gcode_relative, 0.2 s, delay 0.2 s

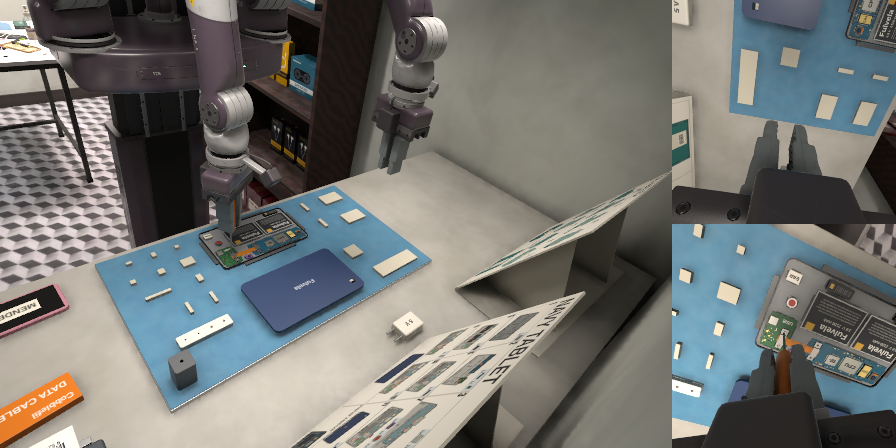R 385 -68 95, 0 0 -100, -55 84 0, 16. L 514 201 216, 0 0 -100, -100 1 0, 14. Base. Camera 932 -361 578, -55 58 -60, 64 75 14

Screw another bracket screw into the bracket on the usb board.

T1 G91 G1 X-0.2 Y-0.3 Z0.1 A-0.1 B0.2 C25.0 S9.0
